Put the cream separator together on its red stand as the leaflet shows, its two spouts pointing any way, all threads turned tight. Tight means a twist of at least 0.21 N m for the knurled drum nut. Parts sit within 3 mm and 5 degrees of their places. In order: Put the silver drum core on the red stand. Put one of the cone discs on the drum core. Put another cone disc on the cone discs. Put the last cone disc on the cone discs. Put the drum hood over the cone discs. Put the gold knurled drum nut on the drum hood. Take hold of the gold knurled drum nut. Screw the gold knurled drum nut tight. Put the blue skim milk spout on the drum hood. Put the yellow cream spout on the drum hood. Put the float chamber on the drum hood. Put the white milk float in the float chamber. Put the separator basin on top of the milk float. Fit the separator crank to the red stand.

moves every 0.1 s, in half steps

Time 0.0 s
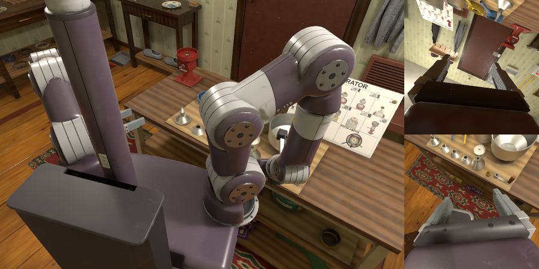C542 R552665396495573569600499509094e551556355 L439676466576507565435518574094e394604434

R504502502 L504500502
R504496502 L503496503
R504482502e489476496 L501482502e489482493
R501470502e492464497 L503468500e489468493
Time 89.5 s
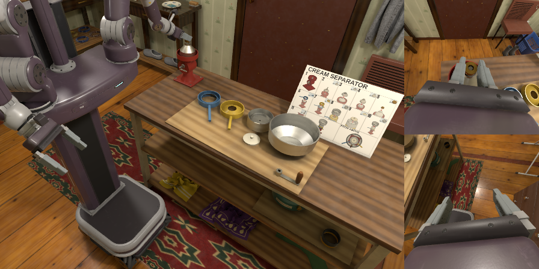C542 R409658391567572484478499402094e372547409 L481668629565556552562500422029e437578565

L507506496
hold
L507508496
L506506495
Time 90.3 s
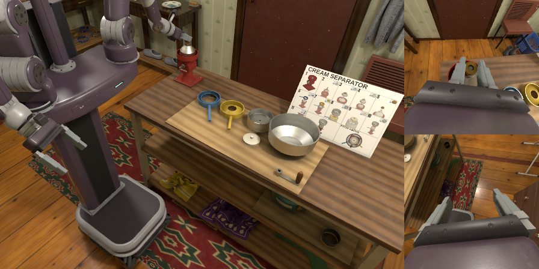C542 R409658391567572484478499402094e372547409 L481668627565556552562501422029e437578564

L503508500500500500500
L503506503
L503502503500498503500
L501500504
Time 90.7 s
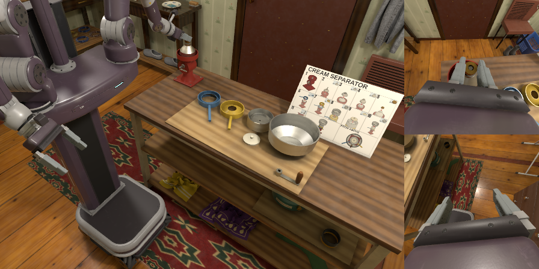C542 R410658391567572484478499402094e372547409 L481668627564556553563502422029e437578564

L501502504
L501504504
hold
L501506504
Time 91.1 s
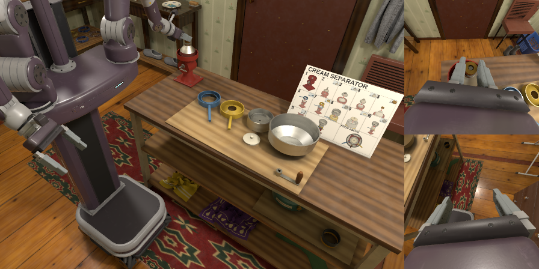C542 R410658391567572484478499402094e372547409 L481668627564556553563501422029e437578564

L501508504500502500500
hold
L503508503
hold
L500508500
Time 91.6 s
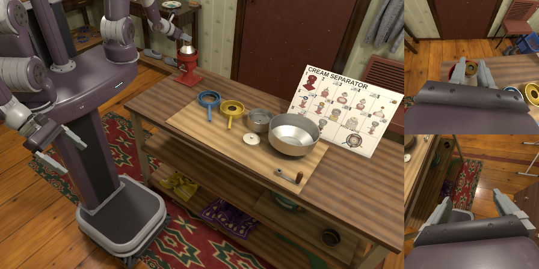C542 R410658391567572484478499402094e372547409 L481668628565556552562501422029e437578564

hold
L500506500
hold
L498508501
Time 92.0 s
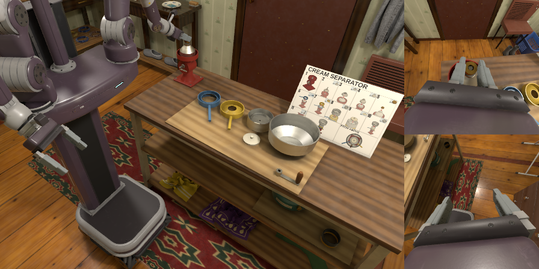C542 R410658391567572484478499402094e372547409 L481668627565555552562501422029e437578564

L497508503
L498508504
L498506504
L498506507
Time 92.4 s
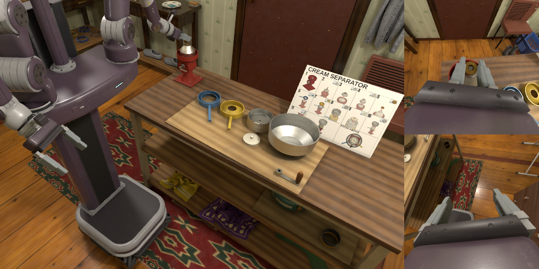C542 R410658391567572484478499402094e372547409 L480668627565555552562501422029e436578564

hold
L498508507
L499506508
L498506510
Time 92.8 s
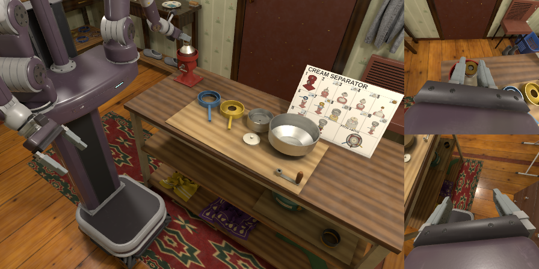C542 R410658391567572484478499402094e372547409 L480668628565555552562500421029e436578565

L499506511
L499506511
hold
L501506507503500503500
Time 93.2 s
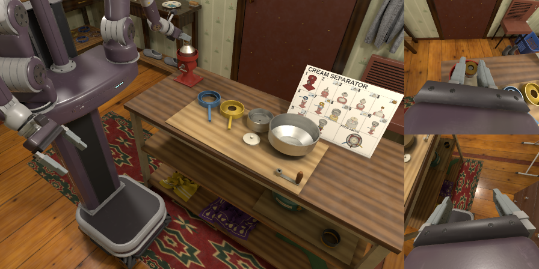C542 R410658391567573484478499402094e372547409 L480668628565556551562500421029e436579565

L502506506503502503500
L503506503501504502500
L503506503501504502500
L504506502
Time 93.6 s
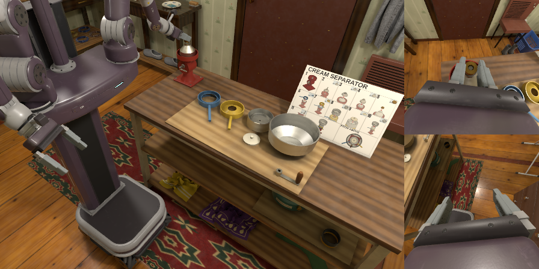C542 R410658391567572484478499402094e372547409 L480668628566556550560501420029e436579566

L503506500
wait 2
L504506502
L504506505
L505506506
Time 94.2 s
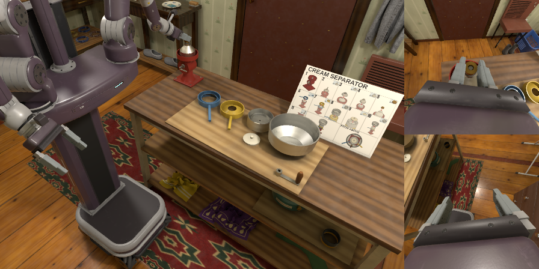C542 R410658391567572484478499402094e372547409 L480668628566556551560502420029e436579565

L507506505
L507506505
L508506506
hold
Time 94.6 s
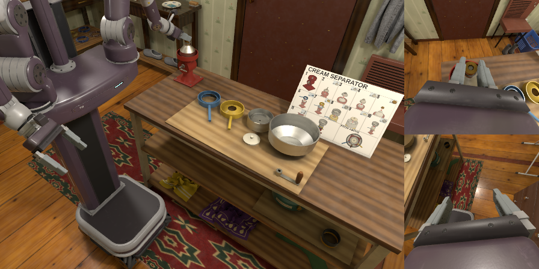C542 R409658391567572484478499402094e372547409 L481668628566556550560502420029e437579566

L510506505
L510508502
L510506502
hold
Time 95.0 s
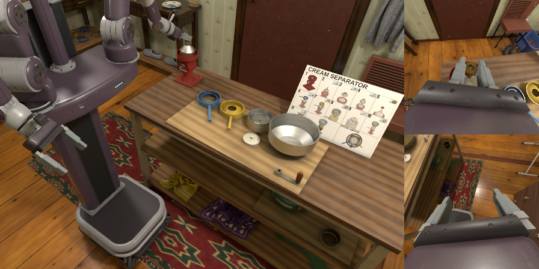C542 R409658391567572484478499402094e372547409 L481668629566556551560502420029e437579565

L510506502
L510506499
L512506498
L512508498
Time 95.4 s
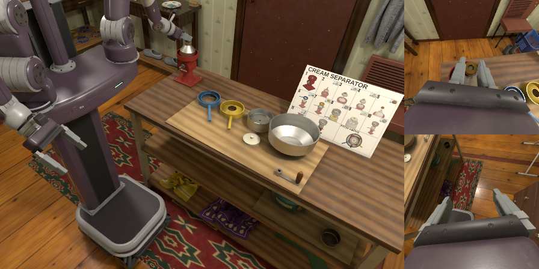C542 R409658391567572484478499402094e372547409 L482668628565556551560503420029e437579565

L507506499
hold
L504508502
L501508502497498500500
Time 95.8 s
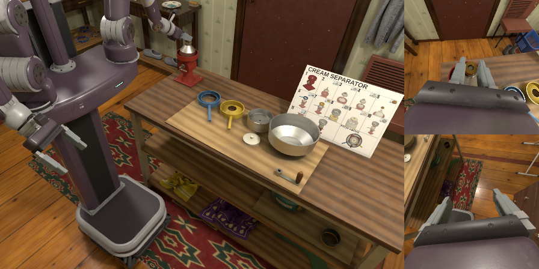C542 R409658391567572484478499402094e372547409 L482668628566556551560502420029e437579565

hold
L501506502
hold
L501508502
L504508502
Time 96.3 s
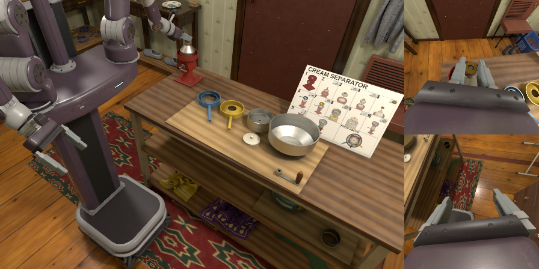C542 R410658391567572484478499402094e372547409 L481668628565556551561502421029e437579565

L506506500
L506506498
hold
L505508496
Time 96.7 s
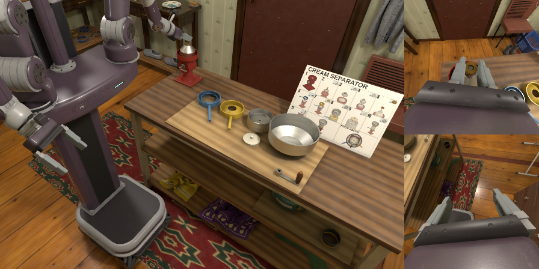C542 R410658391567572484478499402094e372547409 L482668628565556552561502421029e437578565

L506508495
L506506495
L505506493
hold
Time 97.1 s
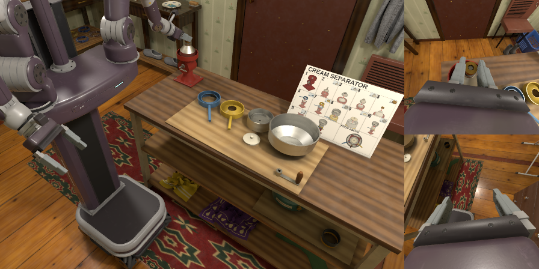C542 R409658391567572484478499402094e372547409 L481668627565556552561503421029e437578564

L505508496
hold
L504508499497498500500
L503508500
L503508503497498500500
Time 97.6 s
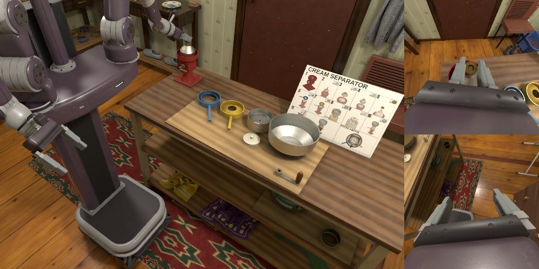C542 R409658391567572484478499402094e372547409 L481668627565556552562503421029e437578564

hold
L501508504
L501506504
hold
hold
